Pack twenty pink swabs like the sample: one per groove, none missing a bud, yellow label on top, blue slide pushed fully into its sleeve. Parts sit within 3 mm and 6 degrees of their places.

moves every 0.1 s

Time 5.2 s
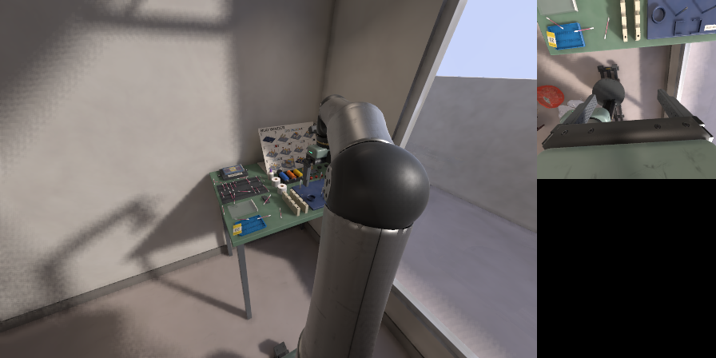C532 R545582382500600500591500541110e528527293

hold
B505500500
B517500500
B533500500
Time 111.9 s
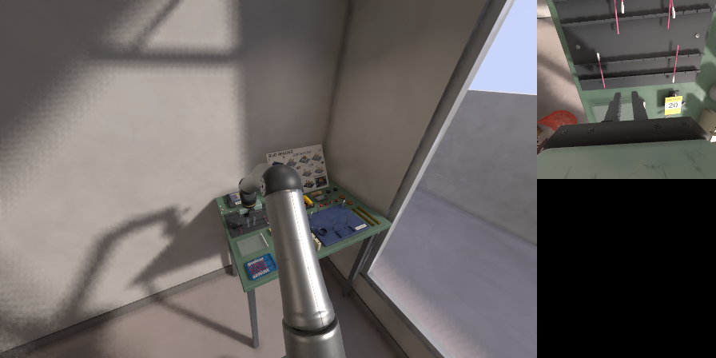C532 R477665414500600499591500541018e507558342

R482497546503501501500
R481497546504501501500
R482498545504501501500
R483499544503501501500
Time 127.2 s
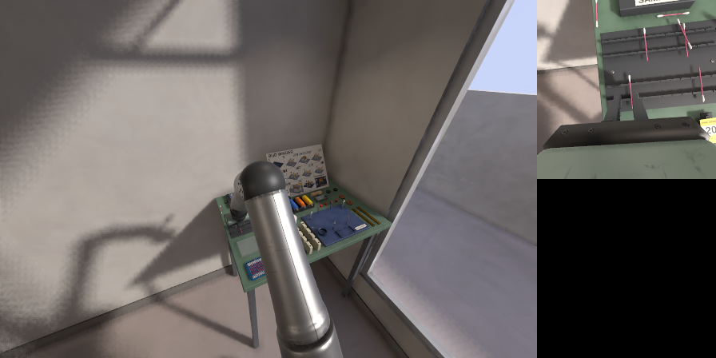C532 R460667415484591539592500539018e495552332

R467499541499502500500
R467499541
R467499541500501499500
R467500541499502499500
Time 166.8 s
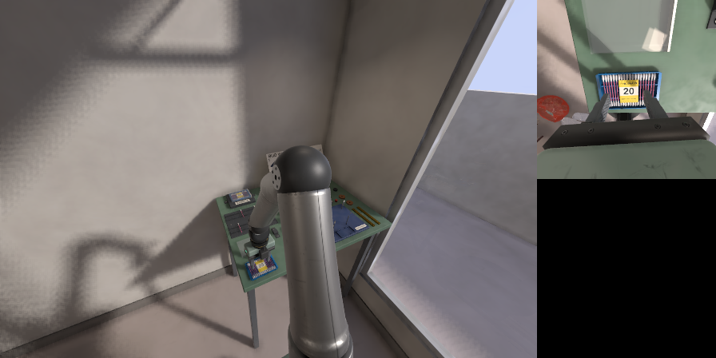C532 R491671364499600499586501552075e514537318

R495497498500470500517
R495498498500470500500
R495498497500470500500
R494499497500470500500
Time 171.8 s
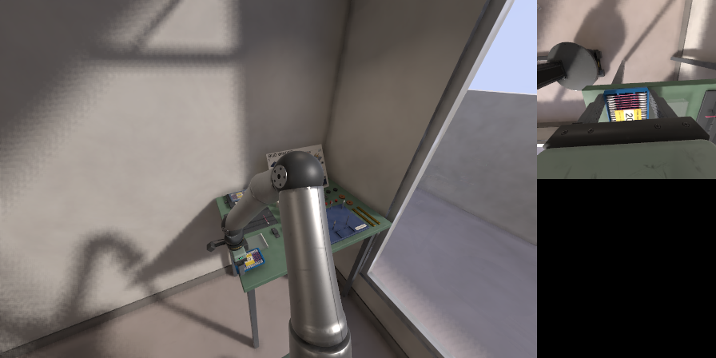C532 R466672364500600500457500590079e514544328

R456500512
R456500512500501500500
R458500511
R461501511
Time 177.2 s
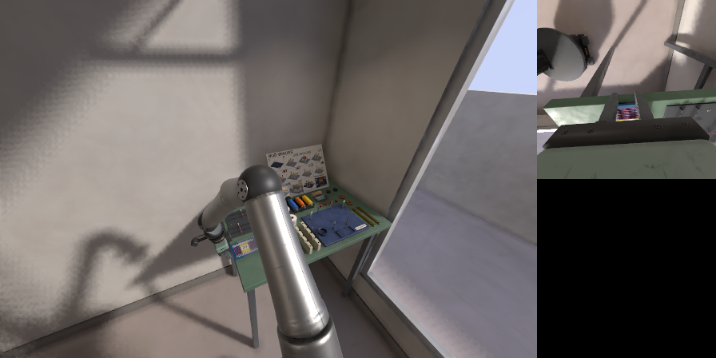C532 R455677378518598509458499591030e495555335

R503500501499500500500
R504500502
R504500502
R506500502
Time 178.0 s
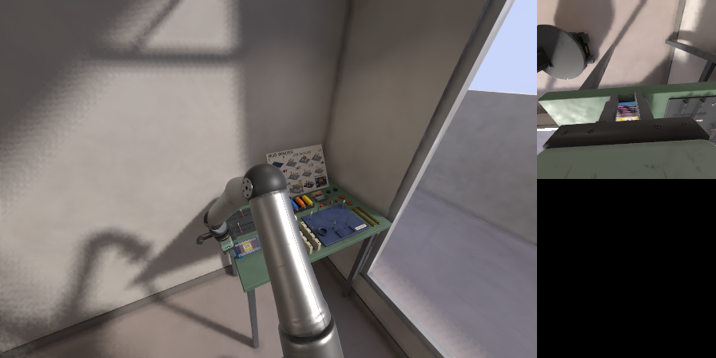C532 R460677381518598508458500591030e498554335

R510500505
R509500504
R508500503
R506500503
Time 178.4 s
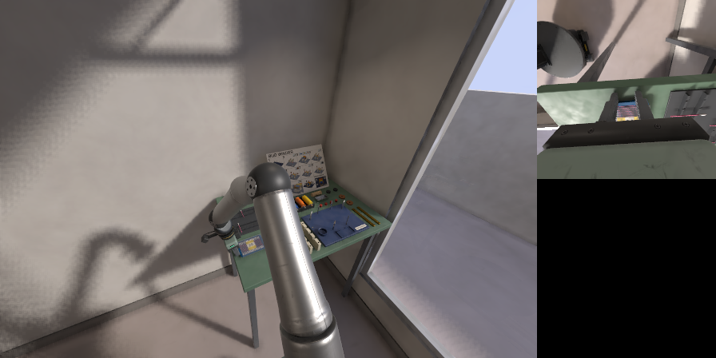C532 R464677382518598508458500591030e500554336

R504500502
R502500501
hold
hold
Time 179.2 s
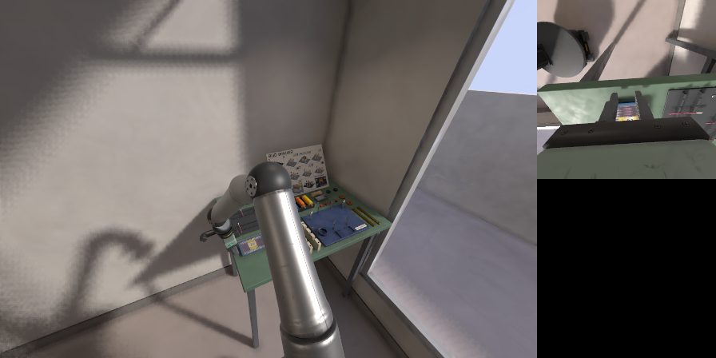C532 R462673382518598508458500591030e501552334

R507466503500500500540e515485488
R511468505500500500540e515485488
R511474505500500500511
R508482504
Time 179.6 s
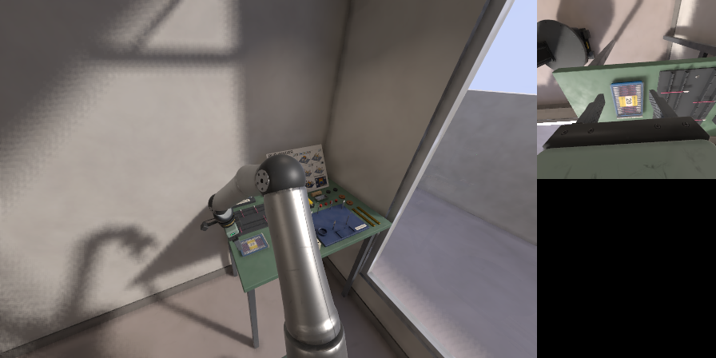C532 R466659383518598509458500591080e507546329

R504491503
hold
hold
hold
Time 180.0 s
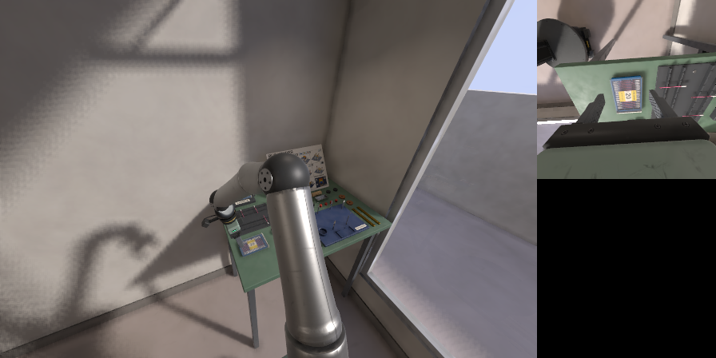C532 R467657384518598508458500591080e508545328

hold
hold
hold
hold
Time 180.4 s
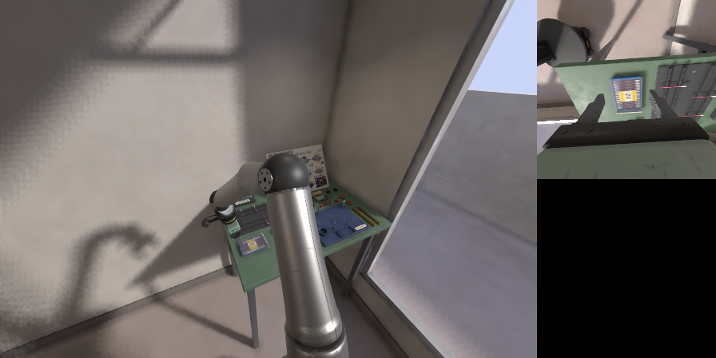C532 R467657384518598509458500591080e508545328

hold
hold
hold
hold
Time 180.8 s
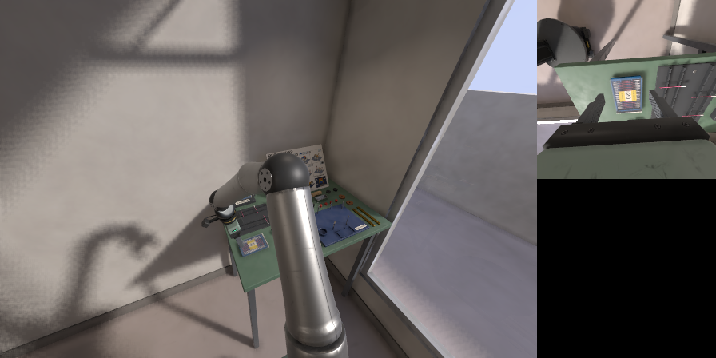C532 R467657384518598509458500591080e508545328

done
